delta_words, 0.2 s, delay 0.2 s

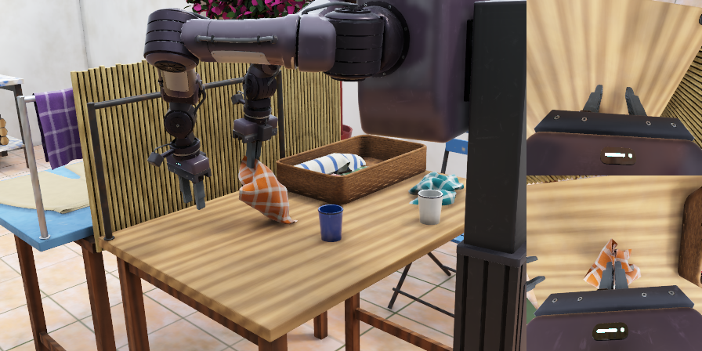R -50 422 1487, -14 98 15, 74 0 68, 3. L -191 471 1353, 4 99 16, -67 -9 73, 42. Camera 583, -2 29 96, 100 5 0

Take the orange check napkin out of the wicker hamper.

R left 1 down 9 away 1 tipright 1 open 2 L right 0
